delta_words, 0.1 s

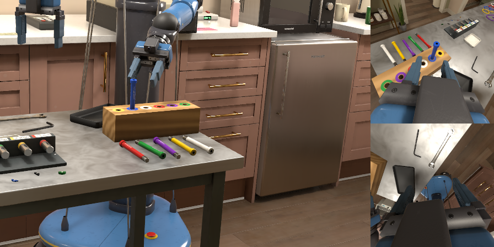R -361 282 1604, 0 100 0, -97 0 25, 94. L -87 355 1550, -21 52 -83, -97 -1 25, 49. Camera 489, 2 29 96, 100 -6 0

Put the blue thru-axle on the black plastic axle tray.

R right 0 L left 4 down 2 tipnear 1 cw 1
